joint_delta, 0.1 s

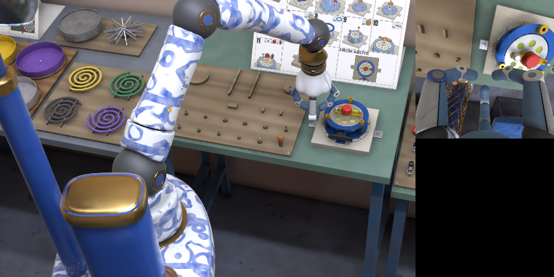R joints 29 41 -27 91 23 53 62, 408 -378 78, 1 -1 -100, -58 -81 0, 28, tips 0 -22 132, 19 11 133, -19 11 133. Torso joints 512. Base. Camera -878 -301 1317, 69 11 -71, 5 -99 -10

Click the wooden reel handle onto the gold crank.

R458474479585518453578499t500500500i500500500m500500500 B500500500
